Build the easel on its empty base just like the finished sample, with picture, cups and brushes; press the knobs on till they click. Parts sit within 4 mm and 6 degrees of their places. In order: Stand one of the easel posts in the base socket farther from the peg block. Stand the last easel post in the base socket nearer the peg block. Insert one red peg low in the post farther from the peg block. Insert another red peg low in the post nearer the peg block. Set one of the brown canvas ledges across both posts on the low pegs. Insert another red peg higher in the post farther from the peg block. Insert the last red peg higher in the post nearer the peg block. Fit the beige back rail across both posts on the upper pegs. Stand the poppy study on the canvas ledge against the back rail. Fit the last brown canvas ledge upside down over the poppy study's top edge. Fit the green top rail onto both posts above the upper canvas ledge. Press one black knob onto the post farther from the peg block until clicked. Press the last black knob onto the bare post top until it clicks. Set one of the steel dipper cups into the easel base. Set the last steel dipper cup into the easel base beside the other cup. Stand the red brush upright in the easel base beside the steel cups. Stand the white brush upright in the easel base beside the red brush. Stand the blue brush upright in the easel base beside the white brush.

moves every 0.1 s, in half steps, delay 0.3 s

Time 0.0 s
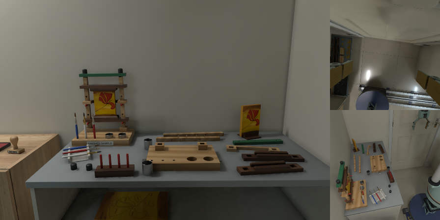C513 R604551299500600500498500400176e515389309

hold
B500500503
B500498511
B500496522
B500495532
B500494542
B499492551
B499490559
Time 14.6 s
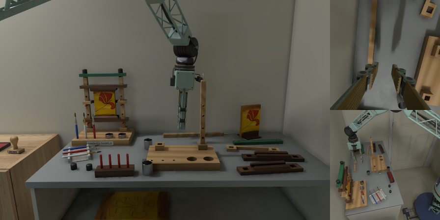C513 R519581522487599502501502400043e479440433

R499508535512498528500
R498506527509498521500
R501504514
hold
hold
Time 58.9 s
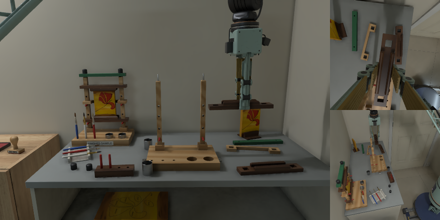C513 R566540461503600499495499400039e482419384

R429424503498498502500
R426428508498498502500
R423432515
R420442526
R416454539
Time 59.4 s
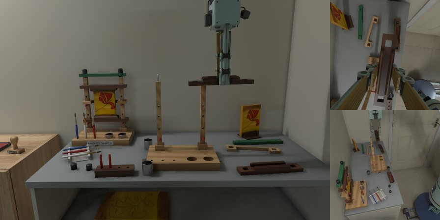C513 R545517461503600500497500400039e467406377

R417472551499498504500
R421488560501498504500
R435502559
R453510547
R477520527
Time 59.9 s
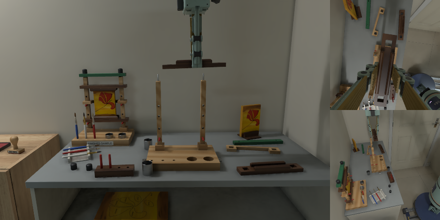C513 R524509472502600499498499400039e454402379

R494524510503500503500
R502516500
hold
hold
hold
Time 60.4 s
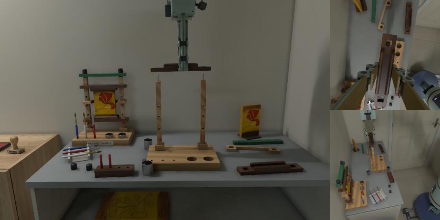C513 R518513478500600500498500400039e453404383

R500514502
R500526502
R500534500
R500532500
R500526500
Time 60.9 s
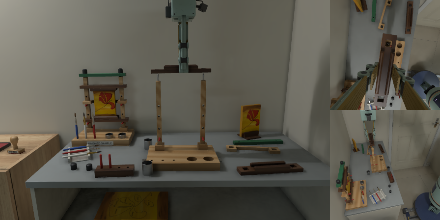C513 R518516478500600500498500400039e454404383

R500522500
R500522500
R500532500
R500546500
R500560500
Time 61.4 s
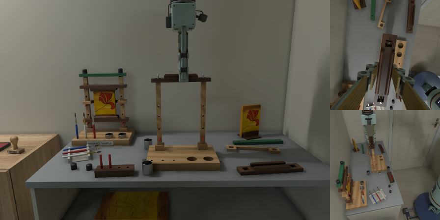C513 R518524478501600500498500400039e455405384

R500566500
R500566500
R500562500
R500566500
R500566498
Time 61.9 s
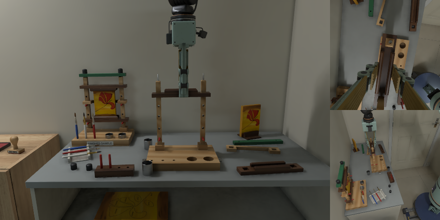C513 R518542478500600500498500400039e457409389

R500564500
R500562500
R500566500
R500564500
R500562498
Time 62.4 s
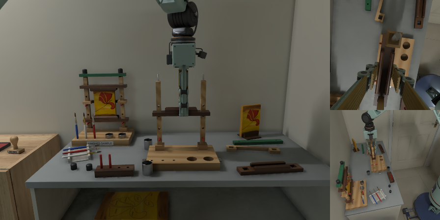C513 R518558478500600500498500400039e461414394

R500552500
R500538500
R500528500
R500520500
R500508500
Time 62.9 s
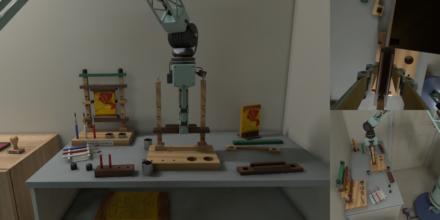C513 R518574478500600500498500400039e465420399

hold
hold
R500500500500500500511
hold
hold
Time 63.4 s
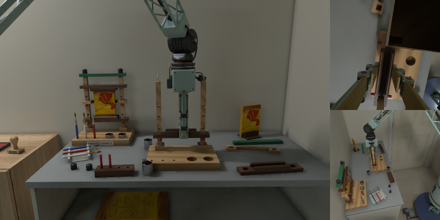C513 R518577478500600500498500400039e465421400

hold
hold
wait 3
R500482500
R500464500
R500446500
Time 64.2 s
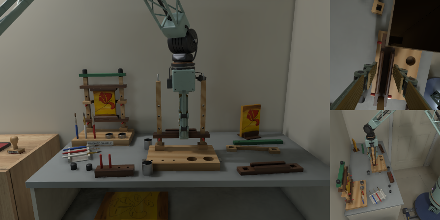C513 R518577478501600500498500400050e465421400

R500440500
R498436498
R496440493
R486456464500508500500
R473474432502516498495
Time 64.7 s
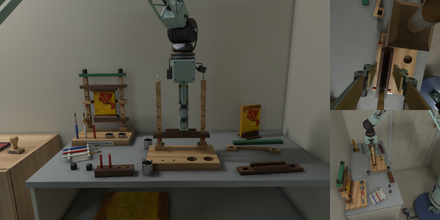C513 R518564478501600500498500400050e461415395

R453484416503520493500
R439492419502520491492
R425498428500518490500
R417506438496516489496
R409514448493514487500
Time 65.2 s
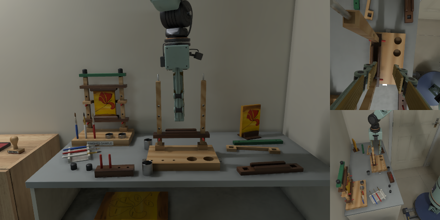C513 R511555464505600503486504401045e451401379

R407522459492512483497
R405526467492510481500
R407528475490508482497
R409532479488504482500
R411536485488502482500
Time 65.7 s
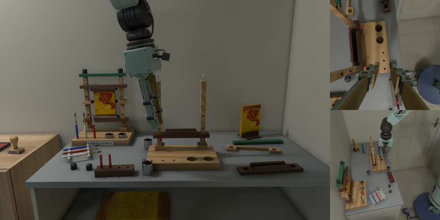C513 R487559448520598501473506404035e432393372

R415538488488502480500
R420540491485500479500
R435536492486498483500
R456526493489500488500
R476516495495500495500
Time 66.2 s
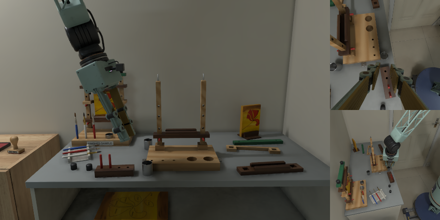C513 R463568443540591491471503404032e414396385

R492506500498500500500
R500500498
hold
hold
R500508500
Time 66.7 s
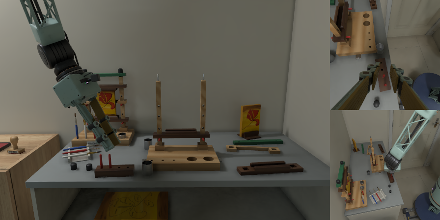C513 R454573442549586486472500404032e409400391

R500522500
R500532500
R500534500
R498532500
R498528500
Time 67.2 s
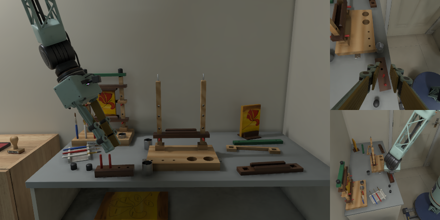C513 R454576442548587486472500404032e409402395

R500518500
hold
R500500500
R500500502500500500468
hold
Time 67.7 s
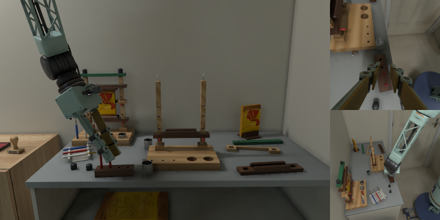C513 R454583442548586486472500404032e409405400

R500500500
hold
hold
hold
hold
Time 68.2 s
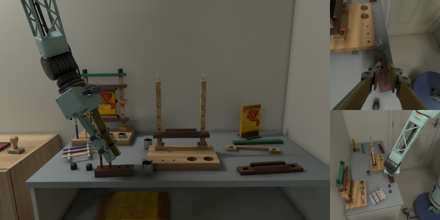C513 R454583442548587486472500404012e409405400

hold
R500482500
R502466502500500502500
R513462501506504507500
R527472500508510510500
R539480500514518515500
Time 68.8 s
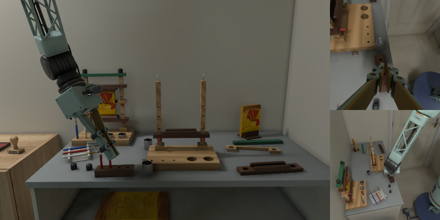C513 R454580442548587486472500404006e409403396

R546488502517522521500
R547490500519522522500
R543490501521520522500
R541490501521520520500
R539490502521522520500
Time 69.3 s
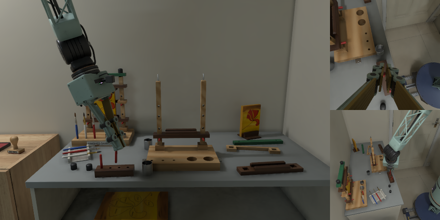C513 R463574443533594490458505409006e422397385

R537492502521522520500
R537492502521522522500
R539490500521522522500
R539490500521520520500
R537492502521520520500
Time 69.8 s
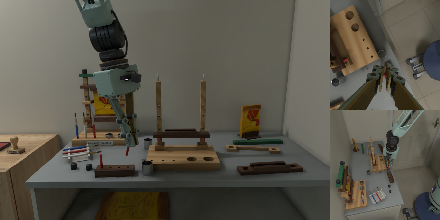C513 R474572443512599504439511422006e435394374

R537492502521522520500
R539492502521522520500
R540492504523522520500
R540492504523522520500
R540492504521522522500
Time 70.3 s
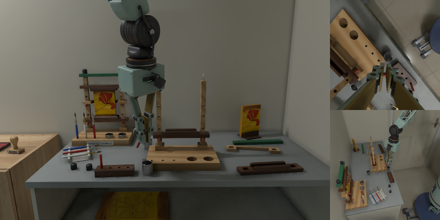C513 R485569444495597522422510438006e447394366

R542492505521522520500
R544494505523522520500
R544492505523524520500
R546492506523524520500
R546494506523522520500
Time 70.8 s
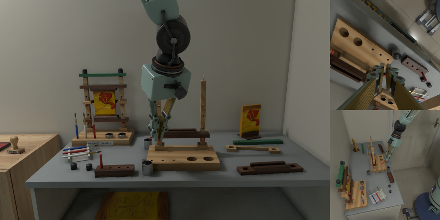C513 R496567445483589542410503457006e461397361

R550494505525522519500
R555492507525522519500
R557494508523524520500
R559496510523524520500
R561494509522524518500
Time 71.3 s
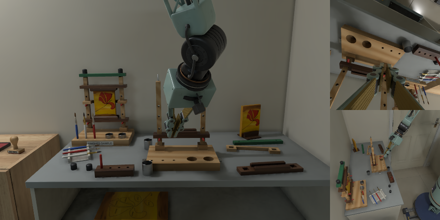C513 R511565447479573565403490479006e477403357

R566494510522522518500
R568496512522522518500
R564500511520520516500
R552498511517518513500
R528498516
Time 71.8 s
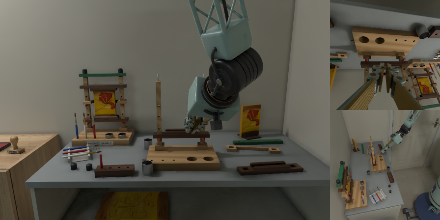C513 R527563449482557580403476495006e494413355

R507500521504504501500
R498500517
hold
hold
hold
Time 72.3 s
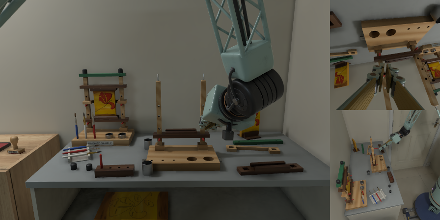C513 R536563453486547587405469502006e500418356

hold
R500500502
R501500504
R502500508
R502498510
R500500510
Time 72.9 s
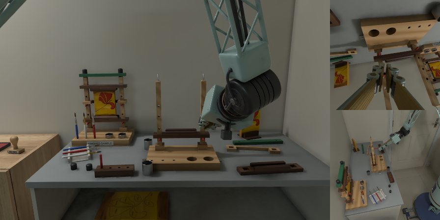C513 R536563454486547587405469502006e500418356

R500500510
R500500510
R500500510
R500500510
R501500512
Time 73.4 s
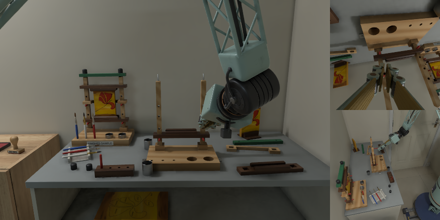C513 R536563457486547587405469502006e499418358

R501500512
R500502510
R500500510
R500500510
R500500510
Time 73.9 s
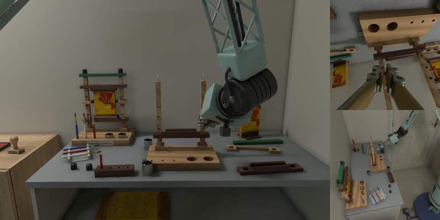C513 R536563460486547587405469502006e499419360

R500500510
R500500510
R500500510
R500500510
R501500512
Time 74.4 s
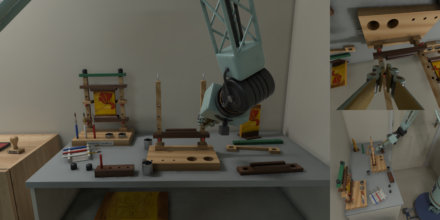C513 R536563463486547587405469502006e499419362

R500500510
R500500510
R500500510
R500500510
R499500506
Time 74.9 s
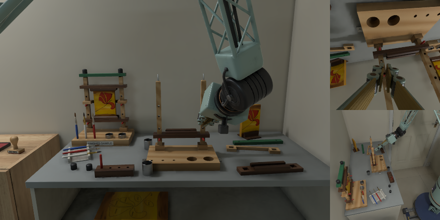C513 R536563465486547587405469502006e498420363

hold
hold
hold
hold
R502500500500500500512
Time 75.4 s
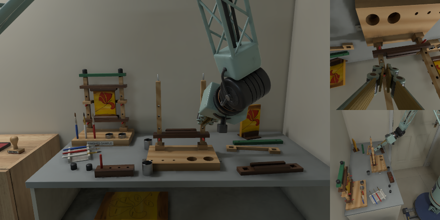C513 R536563467486547587405469502006e498420364

hold
R500500500
hold
hold
hold
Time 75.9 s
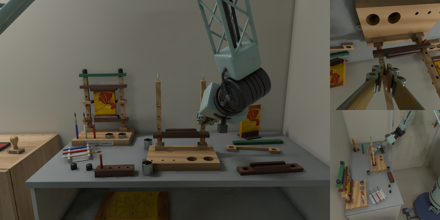C513 R536563467486547587405469502018e498420364

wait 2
R503492485
R504482471
R495476460496498499500
R481478461489496496500
R460480466480492492500
R441486472471488490503
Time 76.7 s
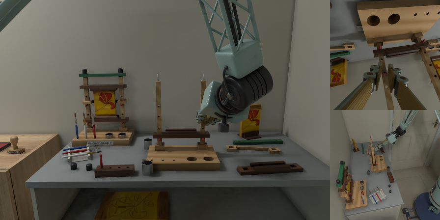C513 R537560462486548586405469502018e497417360

R428492479467484489503
R426496481467484489503
R429502483465484489500
R429504483465486489500
R431506484466486487500
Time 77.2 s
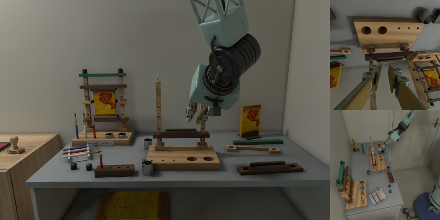C513 R523557454484566574403477499021e478403356

R430508487466484487504
R430510489465484489500
R432512490465484489500
R432514490466484487500
R433514492466486487500
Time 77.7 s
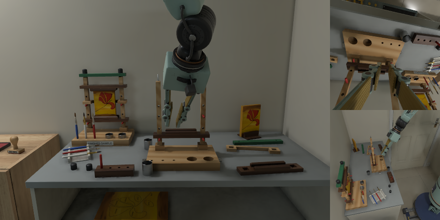C513 R504558450485586549401488491026e458395358

R430516491467486489500
R435518492467484489504
R435518492467484489500
R435518494466486487504
R435520494466486487500
